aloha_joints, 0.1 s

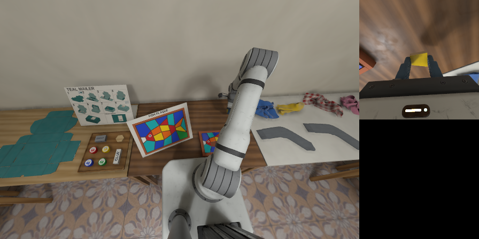R joints 27 53 94 -17 32 -78, 560 -296 68, -5 -15 -99, 91 -41 2, 37. Torso joints 600. Base. Camera -5 144 819, 56 -4 -83, -8 -100 0
[0.474, 0.927, 1.645, -0.298, 0.566, -1.370, 0.34, 0.600, 0.000, 0.000, 0.000]

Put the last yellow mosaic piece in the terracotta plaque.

[0.465, 0.847, 1.849, -0.297, 0.498, -1.025, 0.30, 0.600, 0.000, 0.000, 0.000]
